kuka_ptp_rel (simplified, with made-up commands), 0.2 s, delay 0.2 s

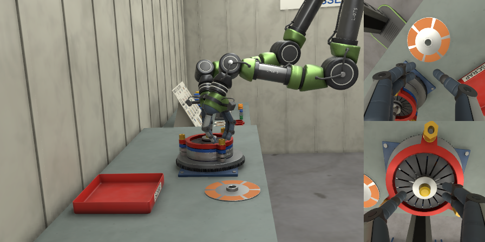R joints -17 25 63 40 -84 94, 579 4 142, 0 0 -100, 17 -99 0, 72, tips 0 -45 145, 12 43 147, -12 43 147. L joints 0 3 99 -22 -75 -141, 524 253 176, -7 -6 -100, 78 62 -9, 34, tips 0 26 145, 12 -25 147, -12 -25 147. Torso joints 839. Base. Camera 462 1613 519, 13 -97 -20, -99 -12 -6

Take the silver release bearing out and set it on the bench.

R: PTP_REL {A1 0.03, A2 0.34, A3 -1.93, A4 0.18, A5 1.19, A6 -1.07}
R: GRIP(72.2)
L: GRIP(34.6)
